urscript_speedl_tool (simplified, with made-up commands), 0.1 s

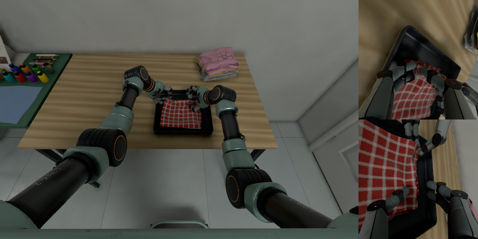R 53 617 563, -46 68 57, 0 -64 77, 35, tips 0 -27 146, 12 26 147, -12 26 147. L -61 632 583, 43 85 31, 77 -53 37, 10, tips 0 14 145, 12 -13 147, -12 -13 146. Base. Head 0 54. Camera 1478, 0 81 58, 100 0 0

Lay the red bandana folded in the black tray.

right: speedl(in_tool([0.000, 0.000, 0.000, 0.00, 0.00, 0.00]), a=5)
right: rq_move(184)
right: set_thumb([0.000, 0.000, 0.000])
right: set_index([0.000, 0.000, 0.000])
right: set_middle([0.000, 0.000, 0.000])
left: speedl(in_tool([0.000, 0.006, 0.000, 0.00, 0.00, 0.00]), a=5)
left: rq_move(224)
left: set_thumb([0.000, 0.002, -0.011])
left: set_index([0.000, 0.000, 0.000])
left: set_middle([0.000, 0.000, 0.000])
set_base([0.000, 0.000, 0.00])
set_head([0.00, 0.00])
